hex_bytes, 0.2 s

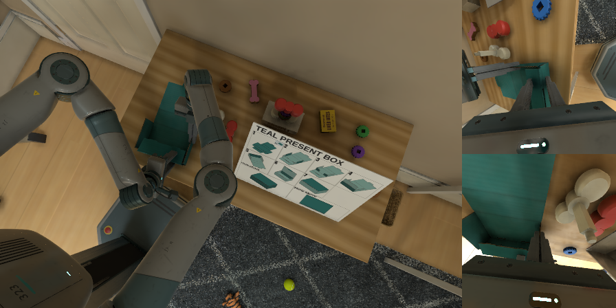R -156 972 201, -18 85 -50, 95 2 -31, 2. L -225 949 122, 15 86 48, -26 51 -82, 35. Base. Camera 1009, -1 99 15, 100 1 0

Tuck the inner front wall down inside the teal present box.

800800800800800800FFD800800800800800800BB8800800800
